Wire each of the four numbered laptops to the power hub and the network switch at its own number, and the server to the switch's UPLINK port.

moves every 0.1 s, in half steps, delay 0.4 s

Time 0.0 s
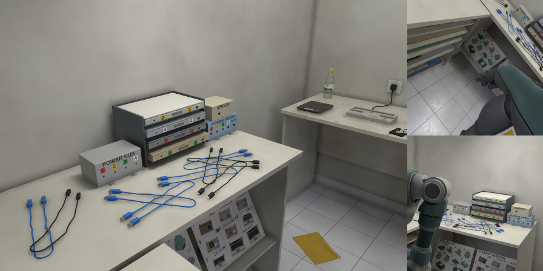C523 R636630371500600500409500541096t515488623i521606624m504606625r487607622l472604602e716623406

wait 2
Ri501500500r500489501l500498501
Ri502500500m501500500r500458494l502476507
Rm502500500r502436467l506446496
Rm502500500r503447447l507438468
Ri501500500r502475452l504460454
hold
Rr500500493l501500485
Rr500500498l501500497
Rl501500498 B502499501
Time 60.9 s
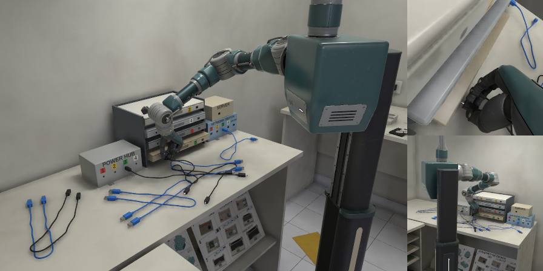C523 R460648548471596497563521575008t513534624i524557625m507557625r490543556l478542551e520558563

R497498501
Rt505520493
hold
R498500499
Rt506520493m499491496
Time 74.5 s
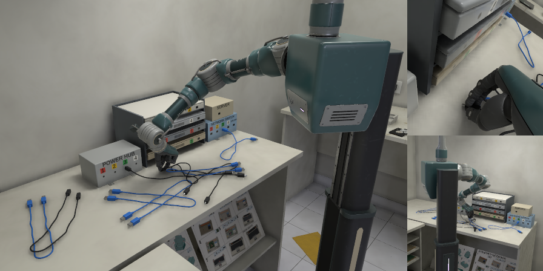C523 R456656539482598513557500582002t514536624i523548623m506557626r490543556l478542551e507566550

Rt500495500i501511502m500506500r500499501l500499501
R506498496t500492500i502518502m499509499r500499502l501497503
Rt500494500i502519502r500498506l500499504
Rt501497500i500511501m499504499r500499504l500499503
Ri499502500m500499500r500498507l500500506
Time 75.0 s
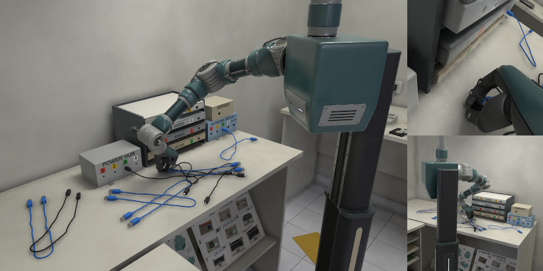C523 R456658540482598512557500582008t514533624i523551623m508561626r490543556l478542551e507567550

Ri499497500
Rr500499505
hold
hold
hold
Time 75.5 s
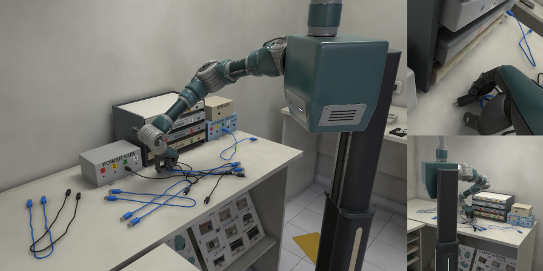C523 R457658539482598512557500582027t515527624i524568625m507568625r490540563l478539557e507567550

hold
hold
R500498500497492495500
R497496501493484489500
R496496505491478484500
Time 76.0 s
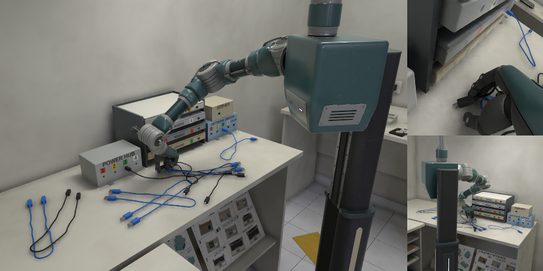C523 R457658539482598512557500582025t515527624i524566625m507567625r490540566l478539559e507567550

R494496506490472480500
R494494506491470478500
R492494504492470478500
R492496504492470478500
R493496502494472481500
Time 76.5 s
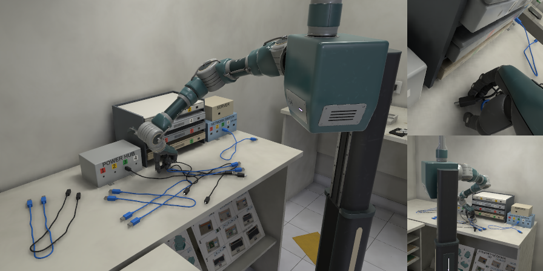C523 R456657540491599505546500589025t515527624i524566625m507567625r490540566l478539559e507566550

R495496503497478484500
R498496499497484489500
R501498498498492493500
R503498499501498498500
hold
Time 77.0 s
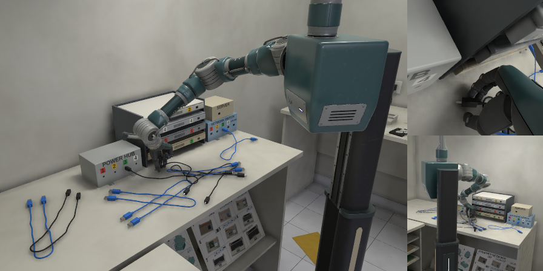C523 R454656541510599498521500598025t515527624i524566625m507567625r490540566l478539559e506564550

R503498499
hold
Rt500502500i500498500m499498500
R501498498t500504500i500496500m499496500
Rm500496500
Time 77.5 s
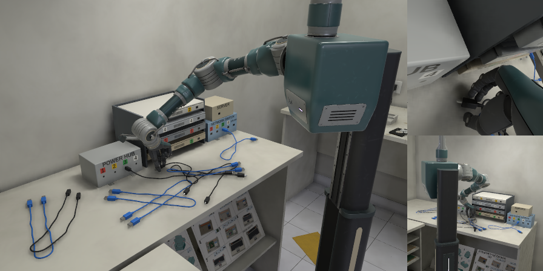C523 R454656541515599498515499599025t515527624i524566625m507567625r490540566l478539559e505564549

R499498496t500504500i500496500m500496500
R499500496t500503500i500496500m500496500
Rt500503500i500496500m500496500
R501498498t500503500
Rt500503499
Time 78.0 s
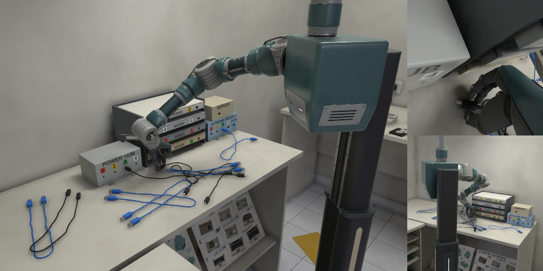C523 R454656541515599498516499599018t515530624i524563625m506563625r490540566l478539559e505564549

Rt501511497i499496499m500495498r500500498l500500499
Rt501517494i498492497m499492496r500500497l501500497
Rt501517494i498491497m499491496
Rt501517494i499490496m499491496r500500497
R505496497t502521492i499488495m500489495r500500497l500500498
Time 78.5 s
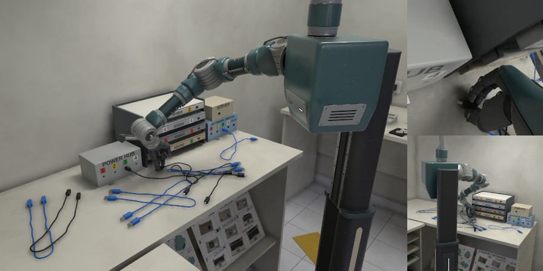C523 R454656541515599498516499599011t515533624i524559625m506560625r490540566l478539559e505564548

R511478491t504534483i497482492m499483491l500500498
R523460480499504502500t505537481i496481492m499482491r500500497l500500498
R546448463497512508500t505536481r500500497l500501498
R567448446496520513500m503485492l500501498e528472537
R580456438494528517500t503533483r500501498l500501498
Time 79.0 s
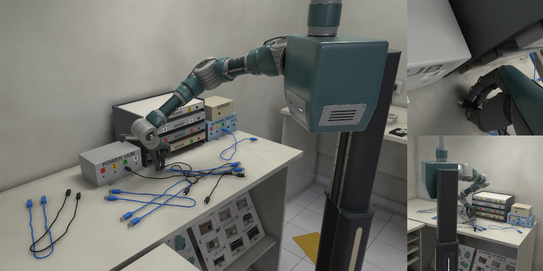C523 R454656541515599498516499599008t515535624i524557625m506558624r491540562l479540555e505564549

R586464434496534520500t502530486i500481492m500487493l500501498
R587470434497538522500t500528487i500484493m497488494r499501498
R582476443497540522500t499525489i499487495m497490495r499501499l500501499
R549490487499540523500t499521491i497490496m498490495r499501499
R508504532499538521500t501519492i498491496m499490495r500502499
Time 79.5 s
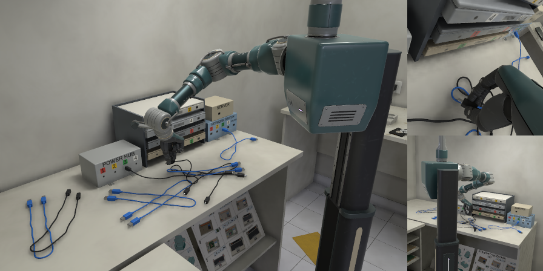C523 R469643529502600493532506595006t517536624i521558625m509556624r491540558l479541552e511558557

R471516560500534519500t501518493
R452522566501528517500t502519493
R454522554503520511500t502524491i497489496m499488494
R467518535502512507500t503528488i497488495m499486493
R484510516t503529487i497487495
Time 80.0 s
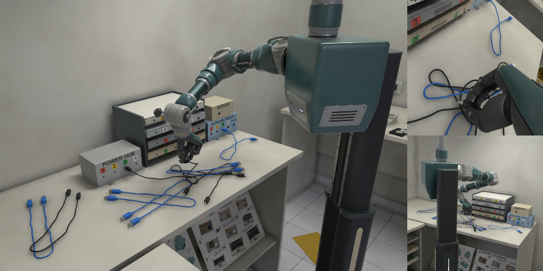C523 R479640525479598495560517578008t515535623i524557625m506558625r490542556l478542551e519557563

Ri498485494m499485493
hold
hold
R490502509503502503500t503527489i497487495m500487494
R478506522506506506500t503526489i497488495
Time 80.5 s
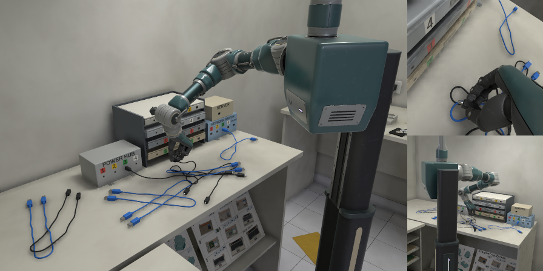C523 R470645537471596500569521569007t515536624i523557625m506558625r490543556l478542551e521558564

R466510533509506510500t502524490m500488494
R461512542509506510500t502523491i499489496m500489495
R463510540509506510500t502522492
R468506533508506507500
R475502525t502521492i498490496m500490495
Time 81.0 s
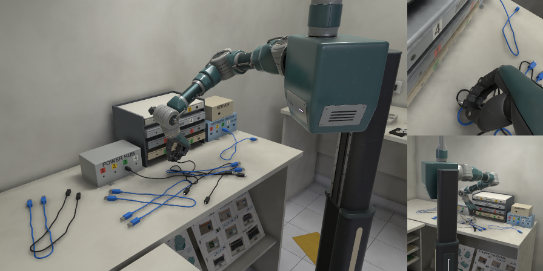C523 R466646540468595503570521568007t515535624i523557625m505558625r490543556l478542551e520558563

R484498518501500503500t502520492i498491496
R490498509t502519493i498492497m500491496
R496498505
R497498503t502521492i498491497m499490495
R497498503
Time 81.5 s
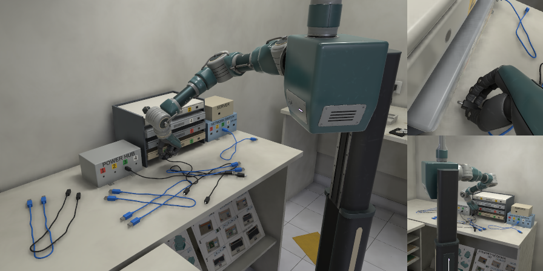C523 R457648550464593511572520567008t515535624i524557625m506558625r490543556l478542551e517560561

R497498501
R497498503
R497498503
R497498503
hold
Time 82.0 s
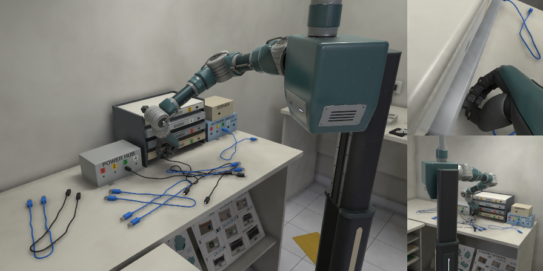C523 R455648552463592510571521567008t515535624i524557625m506558625r490543556l478542551e517560561

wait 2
R496498501t505533485i497484493m499484492
R492498504t508545472i495477488m498477486
R489498509501500503500t508546471i495476488
R484496511t508546470i495475487m497475485
R484496511t509546471
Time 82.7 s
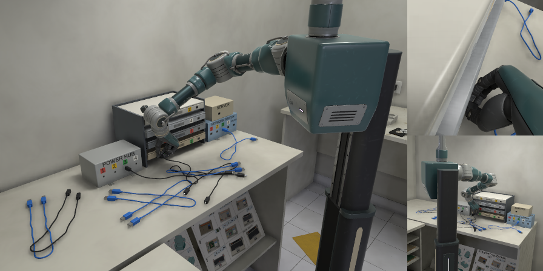C523 R454648552463592510571521567008t514535624i523557625m506558625r490543556l478542551e517560561

R484496509
R485498508e491494495
R485496508501500504500
R484496509
R484498509
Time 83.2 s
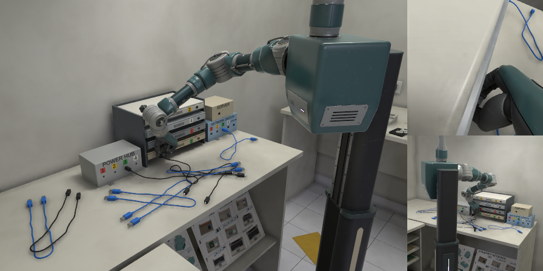C523 R453648554463592511571521567006t513536624i523557625m506558625r490543556l478542551e516560560

hold
hold
hold
hold
R496498501501500503500
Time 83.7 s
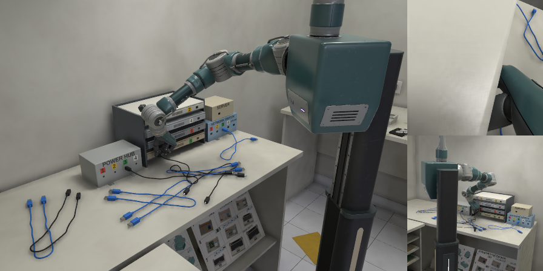C523 R452648554463592510571521567006t513536624i522557625m506557625r490543556l478542551e515559560

R504500495502500501500
R504500495
R504500495500500500500
Rt508546470m499476486
hold
Rt505537480i497481491m499482490
R501500498t501514495i499493497m500493497
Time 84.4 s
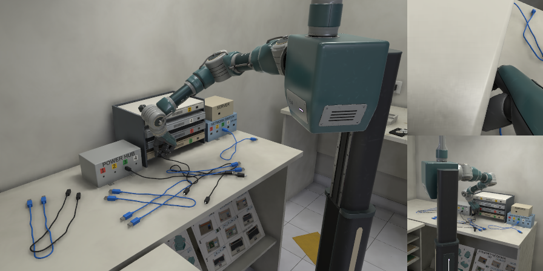C523 R452648554463592511571521567006t515536624i523557625m506557625r490543556l478542551e515559560

R501498498t500499500i501500500m500501500
Rt500499500i503501500
Rt500498500i501501500m500501500
Rt500498500i500502500m500502500
R506498496t500494500i500505500m500505500r500499501l500499501
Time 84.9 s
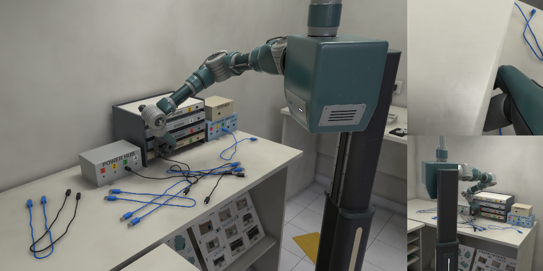C523 R452648554463592511571521567008t515535624i521558625m506558625r490543556l478542551e516559560

R523492489t500493500i500508500m500509500r500497503l500500503
R547484486t500495500i501506500m500506500r500498506l500499504
R573478497501508498500i501503500m500503500r500499504l501497504
R593476512499520496500i501500500r500500503l501498505
R601478525499530496500m500499500r500500502l500500503
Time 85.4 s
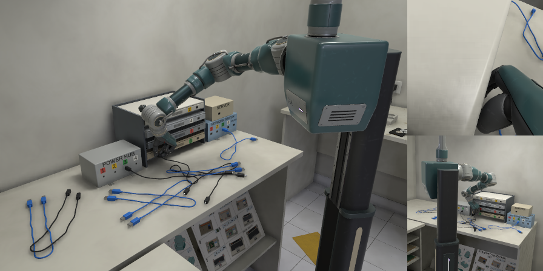C523 R453648553463592510571521567017t515530624i523562625m506562625r490542557l478541551e516559560

R600482536499536496500r500500502l500500503
R594488542498540493500r500500502
R588490544498542493500r500500502
R584490545498544493500r500500502
R581490546497544495500r500500502
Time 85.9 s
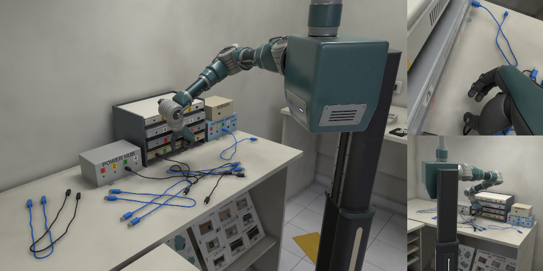C523 R475642556467593516582520554025t515527624i524567625m506567625r490540562l478540558e527555568

R577492547497546495500
R577494547496546494500
R575494548496546494500
R576496551495546496500
R576496551495548496500
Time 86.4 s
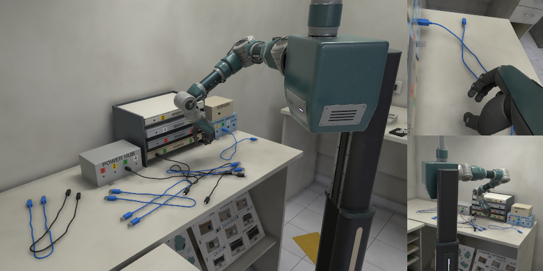C523 R498640569480595525597516517025t515527624i524567625m506566625r490540565l478539559e543548575

R575496553495546496500
R575498555494544498500e540480505
R578500558494544498500e537484502
R579500560494544498500e534486501
R583502562496540499500e525488500
